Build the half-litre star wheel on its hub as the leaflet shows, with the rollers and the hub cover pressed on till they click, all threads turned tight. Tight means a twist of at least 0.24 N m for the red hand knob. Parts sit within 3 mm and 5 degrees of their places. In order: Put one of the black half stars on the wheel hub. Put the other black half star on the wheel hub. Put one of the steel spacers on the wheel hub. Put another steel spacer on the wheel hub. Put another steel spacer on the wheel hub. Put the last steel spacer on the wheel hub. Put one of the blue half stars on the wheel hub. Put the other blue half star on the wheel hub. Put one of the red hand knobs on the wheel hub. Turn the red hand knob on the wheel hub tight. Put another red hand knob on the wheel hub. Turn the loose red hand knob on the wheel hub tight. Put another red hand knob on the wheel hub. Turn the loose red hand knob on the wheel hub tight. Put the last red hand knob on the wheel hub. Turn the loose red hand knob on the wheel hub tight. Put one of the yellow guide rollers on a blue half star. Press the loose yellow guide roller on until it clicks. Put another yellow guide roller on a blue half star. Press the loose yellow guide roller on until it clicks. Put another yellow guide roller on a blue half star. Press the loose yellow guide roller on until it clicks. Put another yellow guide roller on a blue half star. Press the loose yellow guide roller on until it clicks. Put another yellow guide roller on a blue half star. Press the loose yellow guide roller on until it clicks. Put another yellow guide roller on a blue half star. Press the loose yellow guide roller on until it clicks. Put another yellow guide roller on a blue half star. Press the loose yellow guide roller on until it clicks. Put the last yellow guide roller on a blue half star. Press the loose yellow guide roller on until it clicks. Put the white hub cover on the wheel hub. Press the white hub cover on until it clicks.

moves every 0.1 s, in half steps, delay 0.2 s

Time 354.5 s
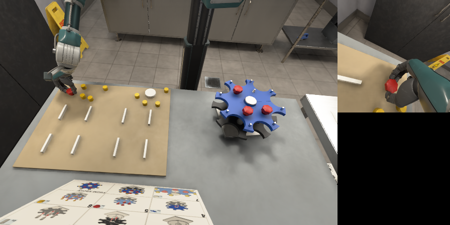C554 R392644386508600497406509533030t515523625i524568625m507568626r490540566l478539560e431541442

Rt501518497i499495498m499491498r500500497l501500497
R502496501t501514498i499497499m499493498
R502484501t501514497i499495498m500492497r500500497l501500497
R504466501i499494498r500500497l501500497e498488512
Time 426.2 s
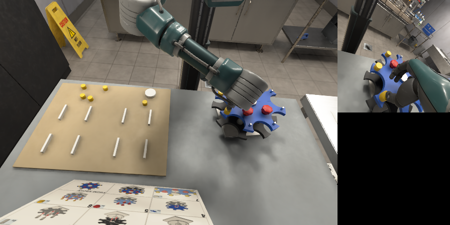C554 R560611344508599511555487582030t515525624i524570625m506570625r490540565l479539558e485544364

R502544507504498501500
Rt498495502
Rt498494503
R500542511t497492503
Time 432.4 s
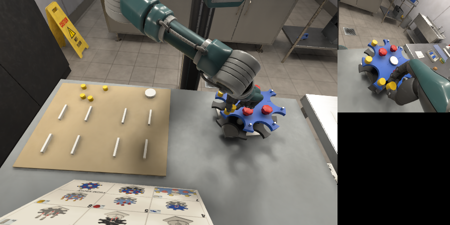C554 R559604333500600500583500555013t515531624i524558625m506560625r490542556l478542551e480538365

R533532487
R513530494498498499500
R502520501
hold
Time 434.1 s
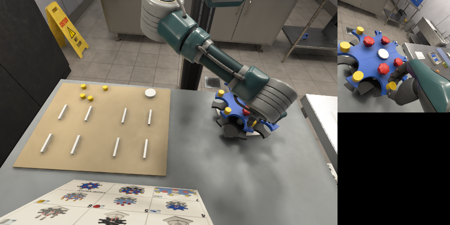C554 R574613326501600501579499561013t515531624i524558625m506560625r490543556l478542550e498546360

R503510503
R501506503
R501502503
hold
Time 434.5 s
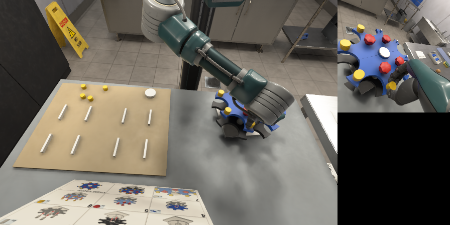C554 R574615326501600501579499561013t515531624i524558625m506560625r490543556l478542550e499547360

hold
Rt501507498i499496499m500497499
Rt501500500i500499500m500499500
R501498503t500499500i500501500m500501500
R501496503t500499500i500502500m500502500
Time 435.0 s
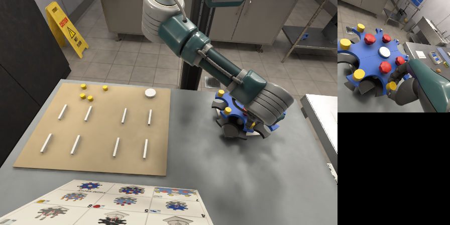C554 R574616326501600501579499561014t515530624i524558626m506560625r490543556l478542550e499547360

R501486503t500499500i500503500m500503500e503486497
R502474505t500498500i500503500m500503500e501482496
R508468507501500496500t500493500i500510500m500508500r500498504l500499503
R511470511505500491500t500494500
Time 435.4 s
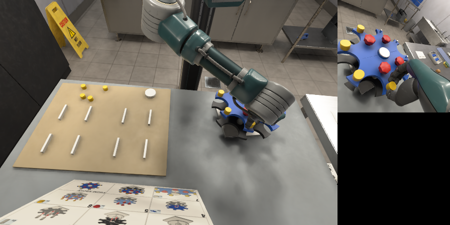C554 R574614326501600501579499561018t515528624i524561626m506562625r490543556l478542550e499546360

R518482515511500487500t500497500r500498507l501498506
R521494517512500485500r500500504l500499503
R517508513508500490500t500501500r500500504
R508514507l500500502
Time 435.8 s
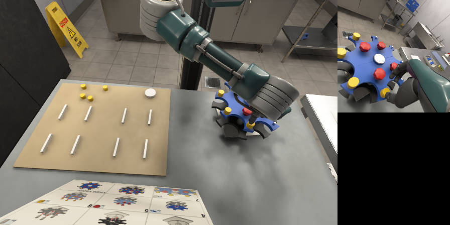C554 R576609328507600506579490561032t515523624i524570626m506570625r490541561l478540555e498545360

R503520503501500498500r500500502
R501526503r500500502
R500536504l501500502
R503544503r500499501
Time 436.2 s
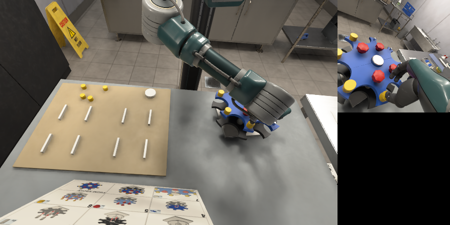C554 R578611329511599508579486560031t516524624i524570626m506570625r490541564l478540558e498548360

R502546505
Rt498496502l500499501
hold
Rt498493503
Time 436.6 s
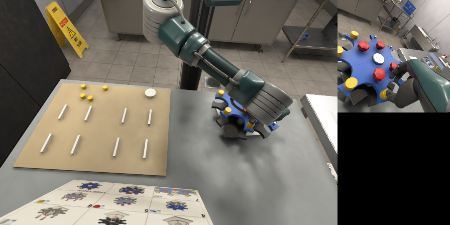C554 R577612328511599507579488560027t516528622i524570626m506570625r490540566l479540559e500549360

R505540508t497488503i500504500m500504500
R503528510t497484503i500506500m500506500e500508500
R501510509t496482502e493504502
R495482507t496482502m500503500e481494504
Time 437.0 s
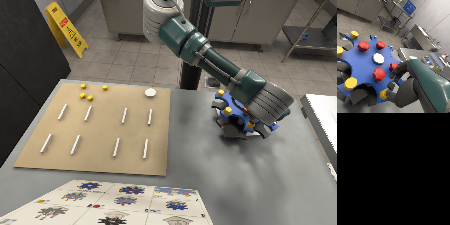C554 R578612328510599507579488560031t517526623i524572626m506572625r490540566l478539560e500549360

R484456507t497483501e471480504
R457448516501502498500t499494500
R427464528500504500500t501506499
R396490537497506501500t502509499
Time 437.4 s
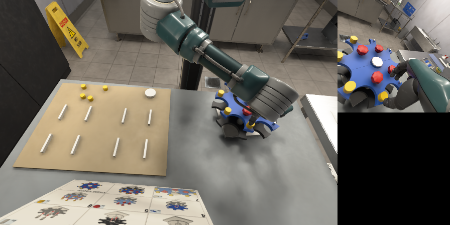C554 R577606329510599508579487560053t513508625i524576626m506576625r490540566l478539560e497546360

R377508541499506502500t502507499e389496549
R368518542499506504500e389496560
R368522542499506504500e398496566
R368524542499506504500t500501500e403498574
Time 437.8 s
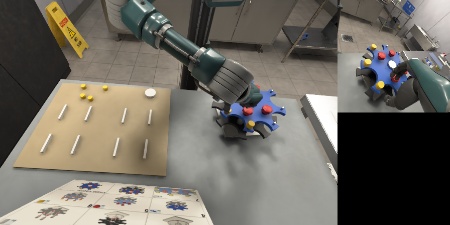C554 R554605336510599507581488557045t515516624i524576626m506576625r490540566l479539560e476543368

R368526542499506502500e412496578
R366528543499506504500
R368528543499506504500
R368528542500506504500
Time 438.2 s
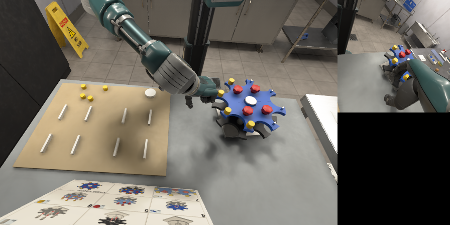C554 R526610344509600505584490553044t515517624i524576626m506576625r490540566l479539560e456542383

R369528540500506504500
R369528540499506504500
R368528542499506504500
R368530542499506504500
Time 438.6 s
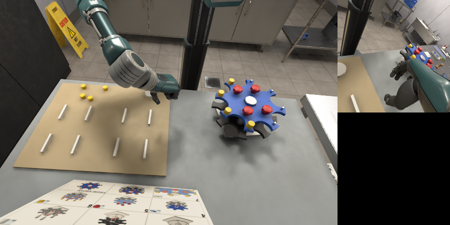C554 R498616353506600503587493550044t515517624i524576626m506576625r490540566l479539560e442542400

R368530542499506504500
R370532542499506504500
R370532542499506504500
R371532540499506504500
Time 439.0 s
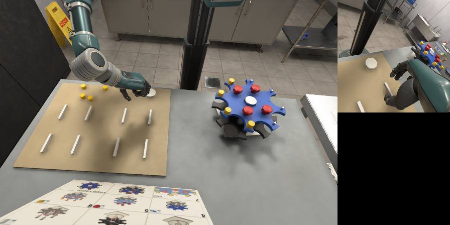C554 R470622361504600502589495546044t515517624i524576626m506576625r490540566l479539560e435540415

R369532540499506504500
R371534540499506504500
R373536541499506504500
R385538537498504506500
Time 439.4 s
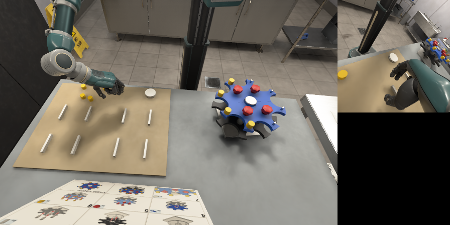C554 R442629369503600501591497542044t515517624i524576626m506576625r490540566l479539560e433539422

R402536533499504504500e511520459
R436534522499502504500e514524458
R467526509
R493518506501500503500
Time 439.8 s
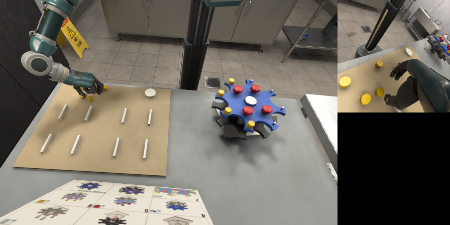C554 R419637377501600500592499538044t515517624i524576626m506576625r490540566l479539560e434542418

R501504503
hold
hold
hold
hold
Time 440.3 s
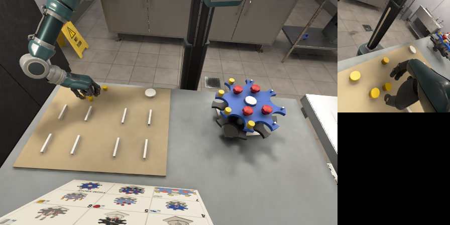C554 R416640377500600500592500538044t515517624i524576626m506576625r490540566l479539560e436545415

R505498504
R505496504
hold
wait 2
R503510503t500505500i500494500m500495500
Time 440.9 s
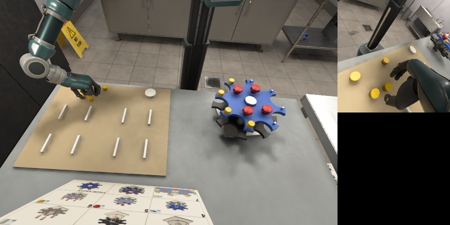C554 R416639377500600500592500538044t515517624i524576626m506576625r490540566l479539560e436544415

R502520505
R502524505i500494500m500495500
R502518505t500504500i500493500m500495500
R503510503t500504500i500494500m500495500
Rt500504500i500493499m500495500
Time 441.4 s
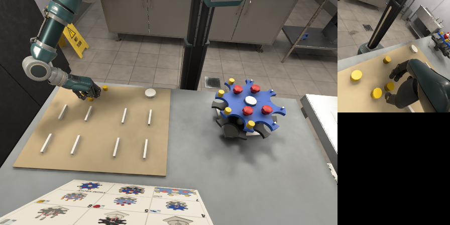C554 R416643377500600500592500538034t515522624i524570626m506571625r490540566l479539560e437546413

Rt500504500i500493499m500495500
Rt500504500i500494500m500495500
Rt500504500i500496500m500495500
Rt500505500i500495500m500495500
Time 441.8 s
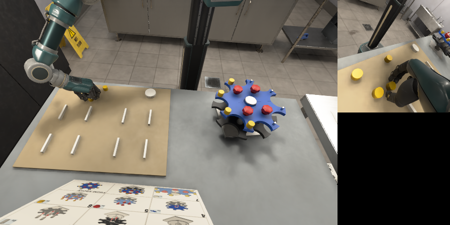C554 R416645377500600500592500538022t515526624i524562625m506565625r490540566l479539560e437547412

Rt500499500i499500500m500495500
R503496503t500499500m500497500
R503484503t501507499i499497499m500498499l500500499
R507468503t501515497i499494498m500497498r500500497l501500497
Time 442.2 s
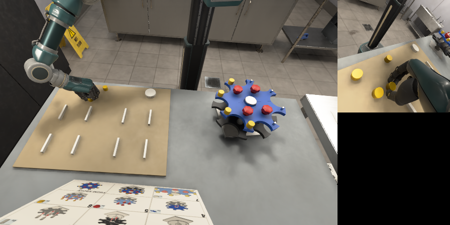C554 R416644377500600500592500538016t515528625i524559626m506560626r490540566l479539560e437547412

R524448499t501512497m500498498
R550438492500498500500m500496498r500500497l501501497
R584440481t501510497i499494498r500500497l501501497
R613450473500496500500t501511497m499495498r500500497
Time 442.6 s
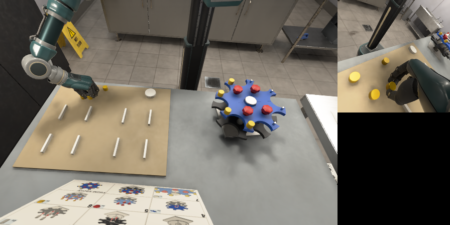C554 R418639377500600500592500538014t515530625i524558626m506560625r490540564l479539557e435543417

R629456466500494500500t501512497i499493498m499494498r500500497l500500498
R633462466t502512497r500500497l500500498
R635466466501496498500t502513496m500494497l500500498
R633466466501494498500t502515496i498492497r500501498l500501498
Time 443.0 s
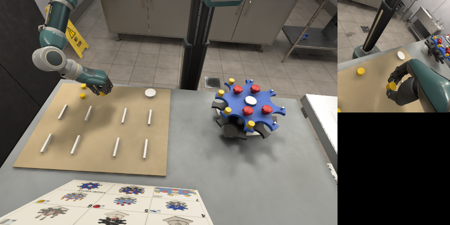C554 R438628371499600500591501541014t514530624i524558625m506560625r490540560l479540554e433538424

R633468466m500494497
R635470466500496500500r499501498l500501499
R635470466500494500500r499501499l500501499
R635470466
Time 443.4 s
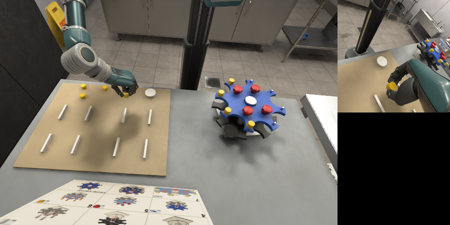C554 R466622363499600500590501544014t514530624i523558625m506560625r491541558l479540552e434539420

R635472466499496497500
R634472468499494497500r500502499e536506424
R635472466500494500500
R635472466500496500500
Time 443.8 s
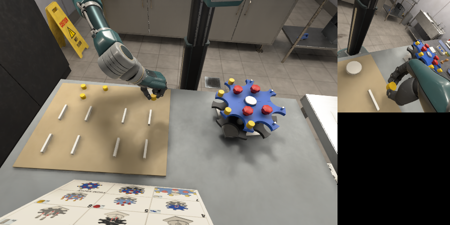C554 R494616356499600500588500547014t514530624i523558625m506560625r490541557l478541551e439542407

R635474466500496500500
R633474466498494499500
R635474466498494499500e582502416
R635476466498496499500e588496420
